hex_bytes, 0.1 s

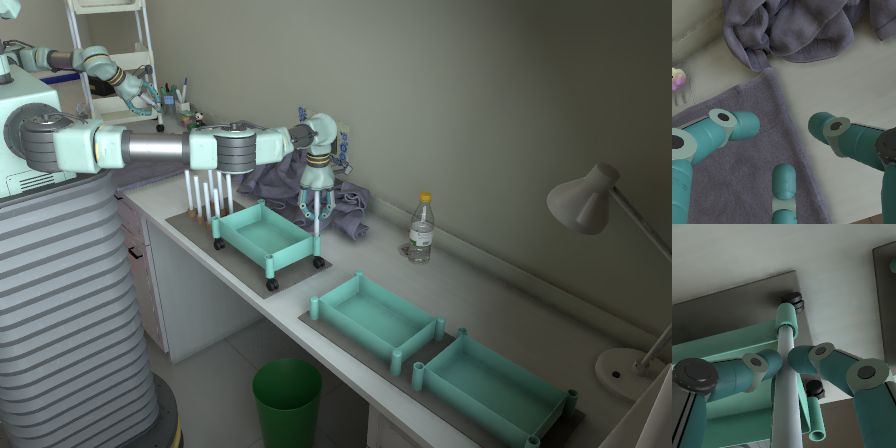R -37 747 1318, -1 100 0, -6 0 -100, 7, tips 0 -10 144, 11 5 146, -11 6 145. L -589 624 1801, 49 74 46, 68 0 -73, 39, tips 0 28 147, 24 -14 147, -24 -14 147. Base. Camera 1699, 1 51 86, 100 -2 0

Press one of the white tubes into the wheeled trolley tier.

800800800800800800F4C800800800800800800800800800800800800800800800B7A800800800800800800800800800800800800
